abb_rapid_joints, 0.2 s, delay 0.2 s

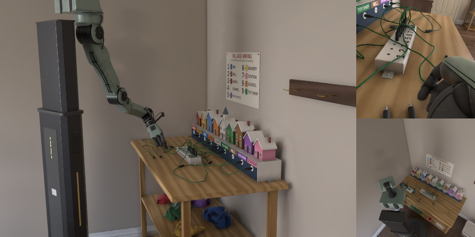R joints -18 26 45 -39 -94 163, 589 -15 17, 35 -30 -89, -65 -76 0, 26, tips 22 25 129, 22 87 130, 8 53 90, -13 49 80. Torso joints 794. Base. Camera -1096 -1793 613, 70 69 -17, 70 -71 -2
MoveAbsJ [-17.7,25.9,44.8,-39.1,-93.9,163.1], vmax, fine, tool0;
g_MoveTo 26.2;
Set_thumb [22.3,24.7,128.5];
Set_index [22.1,87.5,130.3];
Set_middle [7.8,52.6,89.6];
Set_ring [-13.5,48.7,79.7];
Set_torso [793.9];
Set_base [0.0,0.0,0.0];

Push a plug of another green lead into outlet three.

MoveAbsJ [-17.1,28.9,35.9,-39.4,-88.8,166.5], vmax, fine, tool0;
g_MoveTo 26.8;
Set_thumb [22.1,24.4,129.1];
Set_index [21.7,87.8,130.2];
Set_middle [7.8,52.3,89.5];
Set_ring [-13.5,48.5,79.4];
